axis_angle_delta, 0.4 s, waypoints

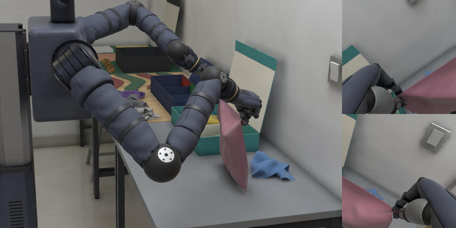R 579 -157 1049, 21 28 -94, 97 9 24, 0, tips 11 44 125, 19 50 125, 6 45 63, -10 43 56, -22 42 51. L 578 80 1049, 23 -13 -97, -97 8 -24, 0, tips 15 -39 125, 17 -53 126, 7 -45 62, -10 -43 56, -22 -42 51. Base. Camera -38 -1567 1556, 25 92 -31, 97 -25 2

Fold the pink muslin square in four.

right position: -3.6 0.0 -2.1; rotation: -0.06 1.00 -0.04 1.7; gripper: 0.1; thumb: 0.5 2.0 -0.7; index: 0.1 -1.8 -0.8; middle: 0.0 -0.1 0.0; ring: 0.0 0.0 -0.1; little: 0.1 -0.1 0.0
left position: -3.6 0.1 -2.1; rotation: 0.18 0.98 0.02 1.7; thumb: 0.2 -1.8 -0.6; index: 0.3 1.7 -0.7; middle: 0.0 0.0 0.0; ring: 0.0 0.0 0.0; little: 0.1 0.1 0.1
base: 0.0 0.0 0.0
